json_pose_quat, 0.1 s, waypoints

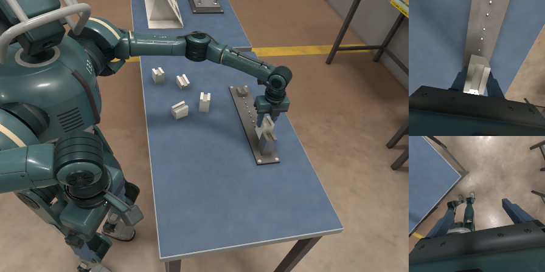R 374 -302 1249, 0 0 -100, 0 -100 0, 110. L 619 339 1006, 1 0 -100, 87 49 1, 40. Base. Camera 589 -499 1813, -15 64 -75, 94 32 9
{"right": {"position": [0.374, -0.302, 1.249], "rotation": [0.000, 1.000, 0.000, 0.000], "gripper": 0.110}, "left": {"position": [0.619, 0.339, 1.006], "rotation": [0.004, 0.505, 0.863, 0.002], "gripper": 0.040}, "base": [0.000, 0.000, 0.000]}

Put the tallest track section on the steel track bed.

{"right": {"position": [0.373, -0.302, 1.249]}, "left": {"position": [0.619, 0.339, 0.994], "rotation": [0.006, 0.507, 0.862, 0.003], "gripper": 0.035}}
